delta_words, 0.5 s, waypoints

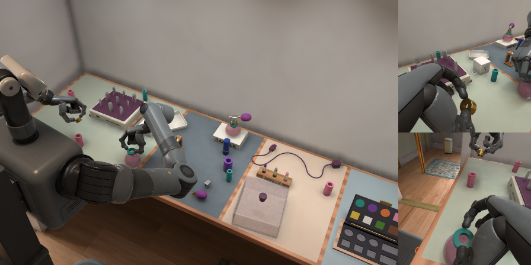R -246 1154 1112, -19 89 -42, -83 9 56, 18, tips 18 22 108, 26 69 110, 6 45 64, -14 43 56. L -478 1090 1230, 44 81 -39, -66 0 -75, 10, tips 17 -27 108, 25 -62 109, 6 -45 64, -14 -43 56. Base. Camera 1230, 2 68 73, 100 -3 0

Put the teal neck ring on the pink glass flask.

R right 1 down 1 close 15t502512495i499488494m500500500r500500500 L right 0 close 10t504489495i499512494m500500500r500500500 B500500500
